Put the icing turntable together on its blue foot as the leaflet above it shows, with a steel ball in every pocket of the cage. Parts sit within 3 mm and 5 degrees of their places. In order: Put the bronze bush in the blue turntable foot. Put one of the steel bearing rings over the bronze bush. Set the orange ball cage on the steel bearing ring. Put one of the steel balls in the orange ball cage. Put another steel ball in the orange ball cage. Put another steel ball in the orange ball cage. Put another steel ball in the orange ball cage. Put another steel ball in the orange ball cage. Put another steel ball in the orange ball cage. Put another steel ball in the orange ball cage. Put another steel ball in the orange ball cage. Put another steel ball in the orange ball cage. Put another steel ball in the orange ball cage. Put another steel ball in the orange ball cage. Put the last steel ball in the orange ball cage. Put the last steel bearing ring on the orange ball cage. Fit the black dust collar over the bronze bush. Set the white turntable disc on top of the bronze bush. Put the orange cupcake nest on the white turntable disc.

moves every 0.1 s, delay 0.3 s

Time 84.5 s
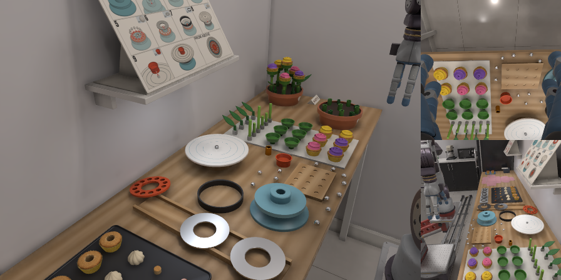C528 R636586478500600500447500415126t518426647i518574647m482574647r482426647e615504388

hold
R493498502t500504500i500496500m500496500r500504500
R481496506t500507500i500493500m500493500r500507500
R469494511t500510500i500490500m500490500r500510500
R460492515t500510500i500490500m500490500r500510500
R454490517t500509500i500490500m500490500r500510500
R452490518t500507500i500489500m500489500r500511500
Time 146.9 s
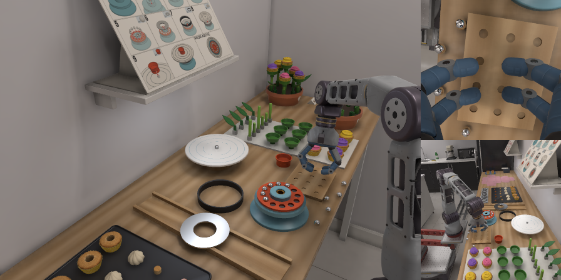C528 R584652475488595471407500537023t519481631i518519631m482520631r482480630e600568399

R524512519497498501500
R513507509
R504502503499499500500
hold
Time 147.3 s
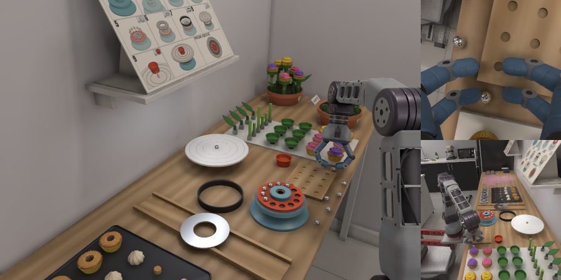C528 R599657487487592462405500531023t519481631i518519631m482520631r482480630e604576418

hold
R500507499t500503500i500498500m500498500r500501500
R500514499t500506500i500495500m500495500r500505500
R500513499
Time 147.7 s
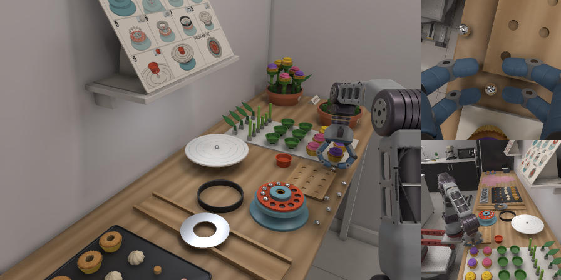C528 R602658489487591461405500530023t519481631i518519631m482520631r482480630e606578422

R499507500t500504500i500495500m500495500r500505500
Rt500503500i500495500m500495500r500505500
Ri500495500m500495500r500500501
Rt500503500m500501500r500499500
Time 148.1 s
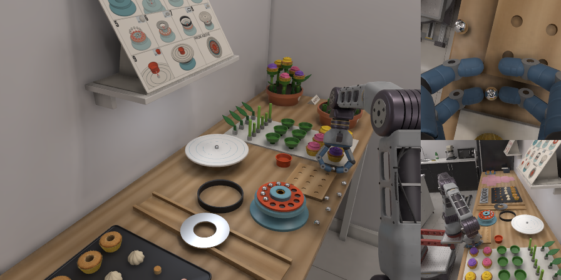C528 R602662488488591461405500530013t519486631i518515631m482516631r482484630e606578422

R500499499t500499499i500498499m500497499r500503499
R498492497501500499500t500501498i500496497m500494497r500507497
R493484494502499499500m500493496r500508496
R482480483504498499500t500502498
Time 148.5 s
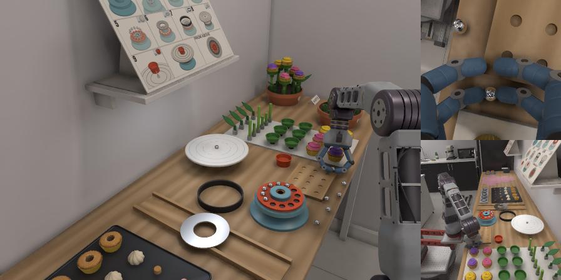C528 R601662489488591461405500530005t519489631i518510631m482514631r482484631e605578422

R471480472505497498500
R464481466506496498500
R462485465507496498500
R461488464507496498500
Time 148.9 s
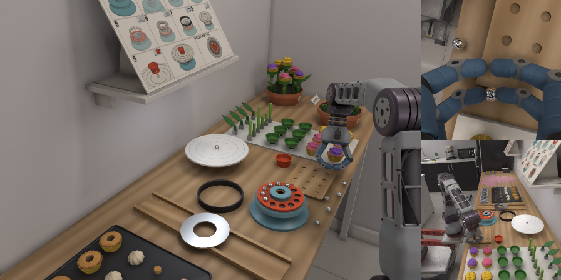C528 R596656483490593465404500528001t519490629i518507628m482513630r482486630e604575416

R461489464506496499500
R461489464506496499500
R461489464507497499500
R461490464507497499500
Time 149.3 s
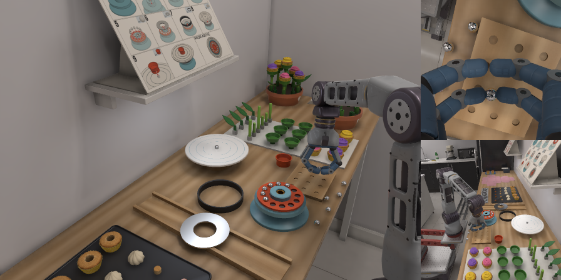C528 R580650468495596474402501522001t519490628i518507628m482513630r482486630e599567396

R462490464506496499500
R462490463506496499500
R462490464506496499500
R461492464506496500500
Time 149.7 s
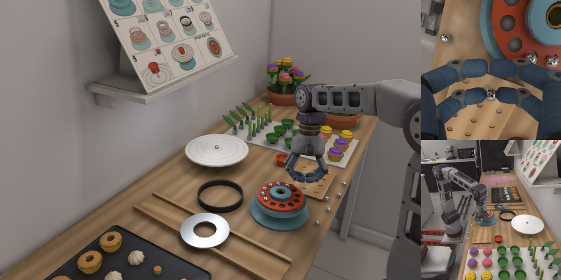C528 R564645452498599484401500517001t519490628i518507628m482513630r482486630e600564378

R462497464506496500500
R467506468506496500500
R473514476505497500500
R485517486
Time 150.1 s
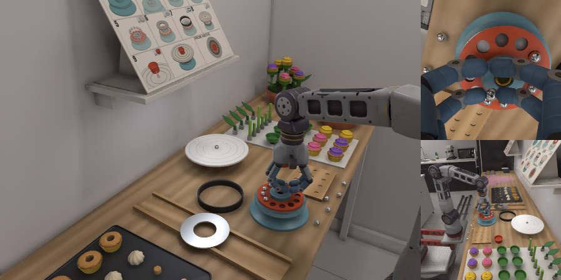C528 R548642436500600494401500511001t519490628i518507628m482513630r482486630e605563367

R495515495501499500500
R499509500
hold
R500500500
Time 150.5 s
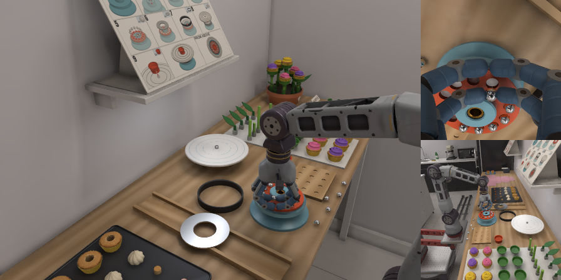C528 R539647427500600500400500507001t519490628i518507628m482513630r482486630e607563365

hold
Rm500494497
R500501499t500497501i500503501m500497498r500504498
Rt500493502i500508502m500502500r500498500
Rt500491502i500512502m500505500r500495500
R500498500i500510502m500506500r500494500
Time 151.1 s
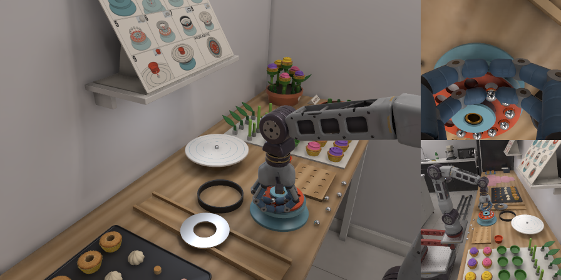C528 R539649427500600500400500506001t519490628i518507628m482513630r482486630e607563365

R503490501
R510483502500498500500
R527485504500493500500m500501500r500500501
R543492507500490500500
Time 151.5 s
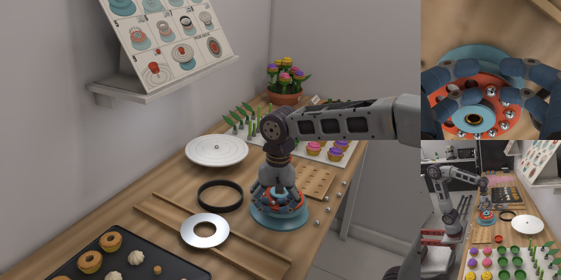C528 R539648427500600500400500506020t519481630i518518630m482518630r482481630e607563365

R551499509500488500500m500499500
R552505509500488500500
R552509509500488500500
R551513509500488499500
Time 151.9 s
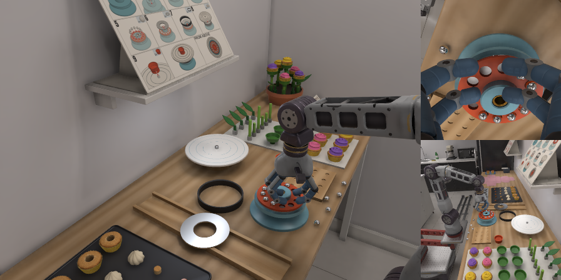C528 R552643429500600500400500496022t519481630i518519630m482520630r482480631e612564359

R547521509500488499500
R540528507501488499500
R526531504501491499500
R513528502500494499500
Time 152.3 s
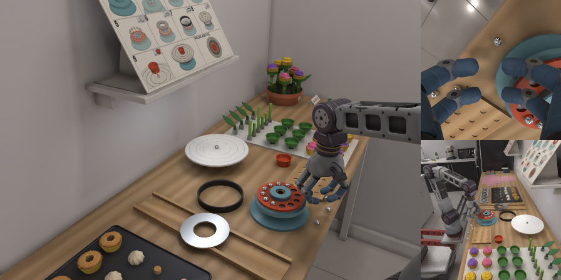C528 R574648434499600500402499478022t519481630i518519630m482519630r482481631e612565350

R505517501500497499500
hold
hold
hold
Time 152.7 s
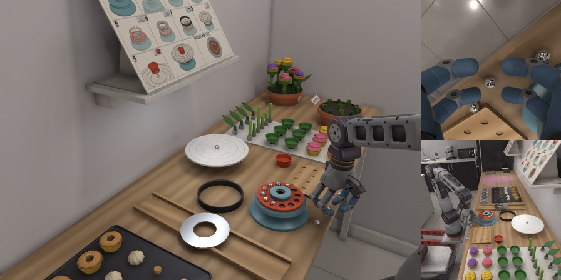C528 R584659436500600499406499466022t519481630i518519630m482519630r482481631e609565350

R499507501t500503500i500497500m500497500r500504499
R499513501t500505500i500495500m500495500r500506499
R499512501
R500506500t500503500i500495500m500495500r500505500
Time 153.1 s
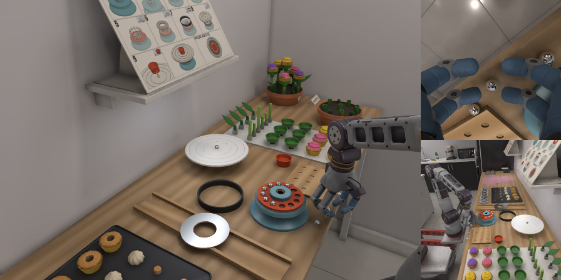C528 R584660436500600500406500466022t519481630i518519630m482519630r482481631e609565351

Rt500503500i500495500m500495500r500505500
Rm500501500r500499500
Rt500503500m500501500r500499500
R500499500t500499500m500498499r500503499
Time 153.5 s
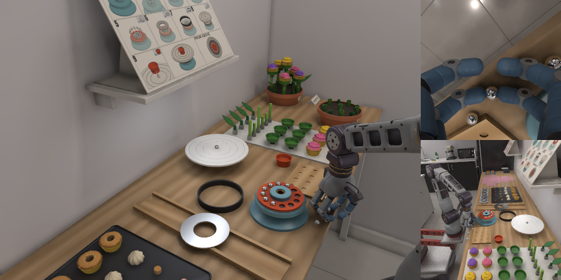C528 R583664436500600500406500466012t519486630i518513630m482515630r482486631e608565353

R499491500500499500500t500501499i500497498m500494498r500507498
R497481499t500502498i500495497m500491496r500509496
R487471497500498500500i500495497
R475466494500497500500
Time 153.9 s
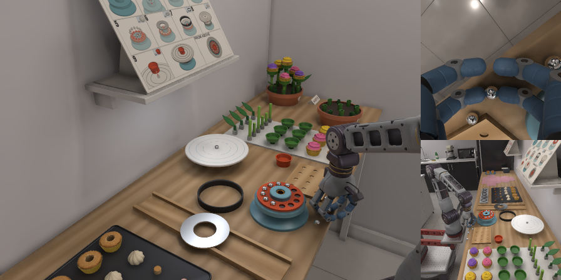C528 R583664436500600500406500466007t519488630i518510630m482515631r482486631e608565353

R463471491500496500500
R456479488500496500500
R452487487499497501500
R451492487499497501500
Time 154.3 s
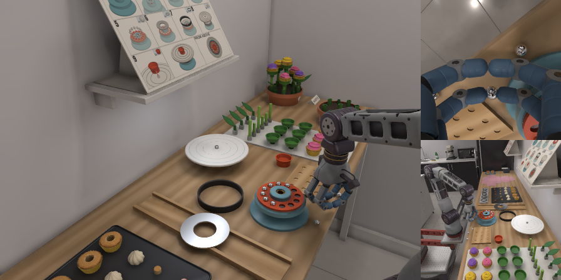C528 R576651434500600501407501463000t519490628i518506627m482514630r482487631e611565349

R455497489499497501500
R461500490500497501500
R475506494500498501500
R489510497
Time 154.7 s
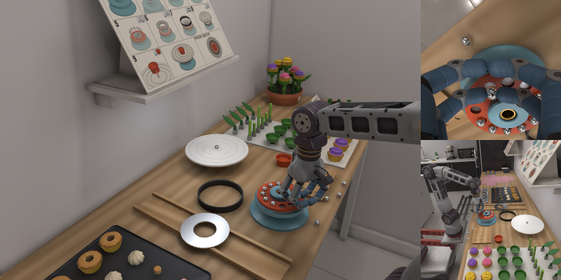C528 R556646428501600500409501458000t519490628i518505627m482514630r482487631e614565355

R498508499
R500503500
R500500501500500500500
R500500500
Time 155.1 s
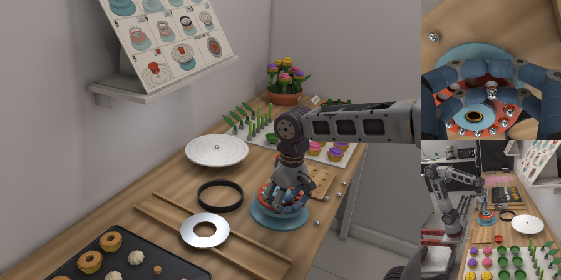C528 R547648425500600500410500456000t519490628i518505627m482514630r482487631e612564360

hold
hold
R500501500
R500502500t500498500i500502500m500495497r500505497
Rt500494501i500508502m500500499r500499499
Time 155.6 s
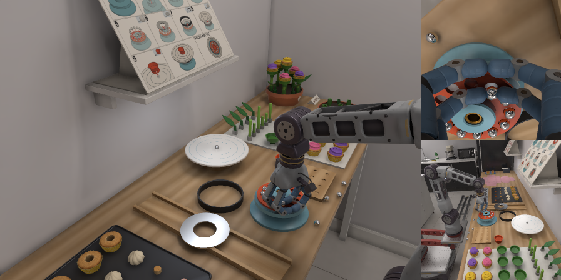C528 R547649425500600500410500456000t519490628i518505627m482514630r482487631e612564360

R501498500t500492502i500513503m500504500r500494500
R505489499500499500500t500493502i500512503m500505500r500494500
R511483499500498500500m500505500r500494500
R528491497500496500500m500503500r500497500
